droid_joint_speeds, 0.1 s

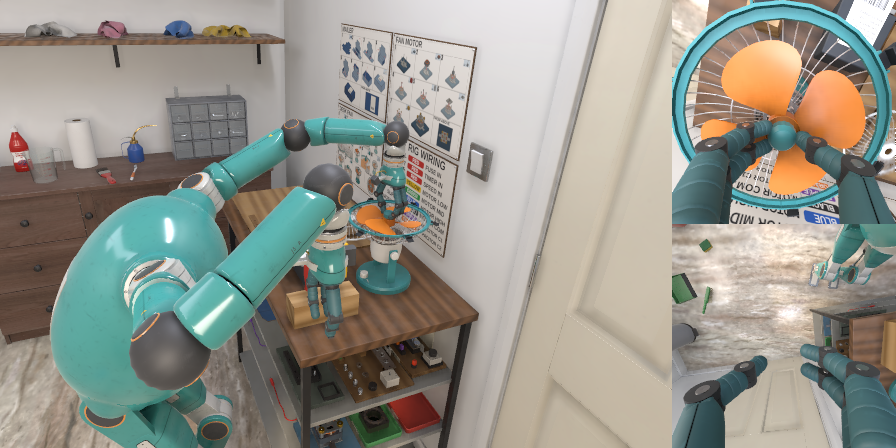R joints 141 103 -80 110 122 -115 -56, 361 -362 331, 1 0 -100, -17 99 -1, 36, tips 0 -27 145, 12 26 147, -12 26 146. L joints 133 59 -99 62 -65 95 152, 610 248 241, 0 1 -100, -54 84 1, 23, tips 0 20 145, 12 -20 147, -12 -19 147. Torso joints 413. Base. Camera 287 -989 821, 12 89 -44, 99 -12 3

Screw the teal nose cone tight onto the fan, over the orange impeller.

[0.00, 0.00, 0.00, 0.00, 0.00, 0.00, 0.00, 0.72, 0.000, 0.000, 0.000, 0.000, 0.000, 0.000, 0.000, 0.000, 0.000, -0.12, 0.01, 0.25, 0.00, -0.16, 0.08, -2.00, 0.93, 0.000, 0.000, 0.000, 0.000, 0.000, 0.000, 0.000, 0.000, 0.000, 0.000, 0.000, 0.000, 0.00]
